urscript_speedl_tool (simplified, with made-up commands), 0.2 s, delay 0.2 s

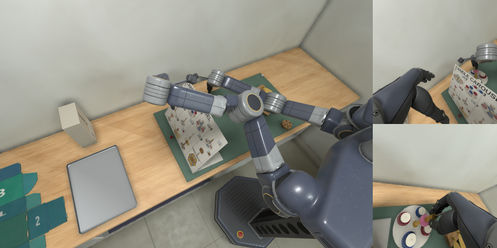R 169 821 727, 0 100 0, 19 0 98, 8, tips 14 33 125, 24 57 126, 6 57 125, -10 42 56, -22 42 51. L -45 564 470, 17 97 15, 28 10 -96, 96, tips 15 12 123, 21 -106 124, 4 -106 125, -13 -107 122, -28 -104 102. Base. Camera 981, 3 86 51, 100 -4 0

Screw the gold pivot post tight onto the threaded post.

right: speedl(in_tool([0.000, 0.000, 0.000, 0.00, 0.00, 0.00]), a=5)
right: rq_move(229)
right: set_thumb([-0.017, -0.084, 0.025])
right: set_index([0.010, 0.053, 0.015])
right: set_middle([0.002, 0.035, 0.014])
right: set_ring([0.001, -0.005, 0.002])
right: set_little([0.000, 0.000, 0.000])
left: speedl(in_tool([0.002, -0.001, 0.000, 0.00, 0.00, 0.00]), a=5)
left: rq_move(0)
left: set_thumb([0.000, 0.000, 0.000])
left: set_index([0.000, 0.000, 0.000])
left: set_middle([0.000, 0.000, 0.000])
left: set_ring([0.000, 0.000, 0.000])
left: set_little([0.000, 0.000, 0.000])
set_base([0.000, 0.000, 0.00])
